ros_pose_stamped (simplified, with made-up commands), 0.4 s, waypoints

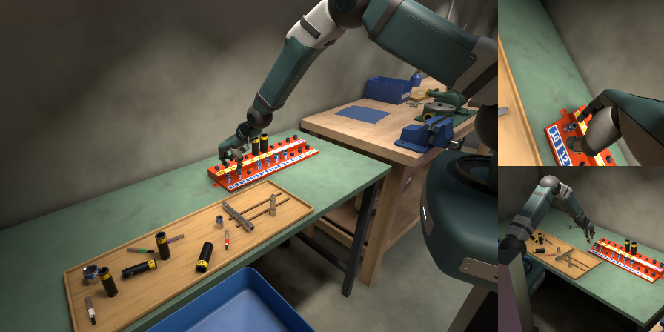R 695 -114 97, 1 -14 -99, 100 -1 1, 19, tips 15 24 124, 15 71 125, 7 44 74. Base. Camera 239 556 554, 44 -75 -49, -87 -49 -3
pose: {position: {x: 0.6947, y: -0.1136, z: 0.0971}, orientation: {x: 0.708, y: 0.703, z: -0.046, w: 0.054}}
gripper: {position: 0.0186}
thumb: {thumb_x: 0.0152, thumb_y: 0.0236, thumb_z: 0.1240}
index: {index_x: 0.0155, index_y: 0.0707, index_z: 0.1252}
middle: {middle_x: 0.0066, middle_y: 0.0438, middle_z: 0.0740}
base: {forward: 0.0000, left: 0.0000, turn_left: 0.000}

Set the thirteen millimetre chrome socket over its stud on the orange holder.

pose: {position: {x: 0.7143, y: 0.0069, z: 0.0735}, orientation: {x: 0.710, y: 0.704, z: -0.002, w: 0.001}}
gripper: {position: 0.0187}
thumb: {thumb_x: 0.0152, thumb_y: 0.0229, thumb_z: 0.1241}
index: {index_x: 0.0154, index_y: 0.0708, index_z: 0.1249}
middle: {middle_x: 0.0065, middle_y: 0.0441, middle_z: 0.0734}
